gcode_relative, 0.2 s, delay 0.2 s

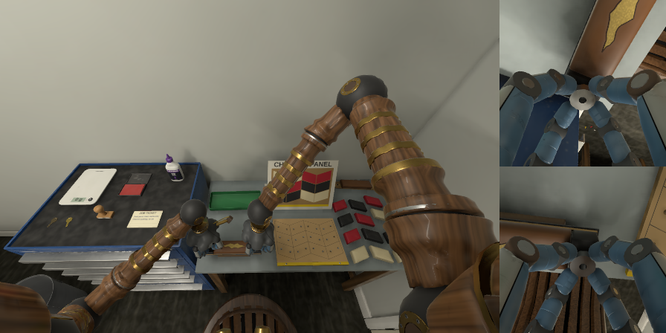R 393 -52 93, 0 0 -100, -65 -76 0, 26, tips 0 -23 179, 23 0 179, 0 23 179, -23 1 179. L 402 158 93, 0 0 -100, -40 -92 0, 27, tips 0 23 179, 23 0 180, 0 -23 179, -23 1 179. Base. Camera 116 -3 886, 68 -4 -73, -6 -100 0

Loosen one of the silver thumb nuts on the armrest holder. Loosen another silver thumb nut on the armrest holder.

T1 G91 G1 X-0.1 Y0.1 Z0.4 A0.0 B0.0 C-7.6 S36.5
T1 M100 (thumb) 0.0 -5.7 0.8
T1 M100 (index) 3.7 -0.2 0.6
T1 M100 (middle) 0.1 4.6 -0.2
T1 M100 (ring) -4.9 0.0 0.6
T2 G91 G1 X-0.1 Y0.9 Z0.0 A0.0 B0.0 C-7.8 S36.9
T2 M100 (thumb) 0.0 4.0 0.6
T2 M100 (index) 5.8 -0.3 -0.4
T2 M100 (middle) -0.3 -4.9 0.9
T2 M100 (ring) -5.0 0.0 0.7
